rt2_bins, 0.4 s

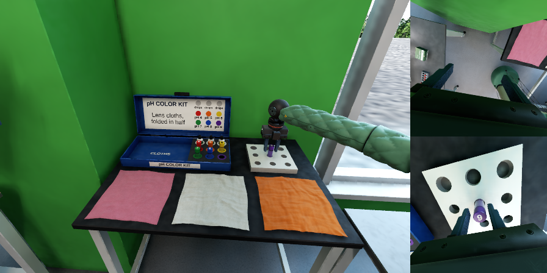R 960 -252 867, 0 0 -100, 1 -100 0, 41. L 581 679 1160, 0 0 -100, 0 -100 0, 110. Base. Camera 152 11 1388, 86 6 -50, 8 -100 0

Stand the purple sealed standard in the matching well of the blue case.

0 128 128 128 128 128 128 168 128 128 128 128 128 128 0 128 128 128
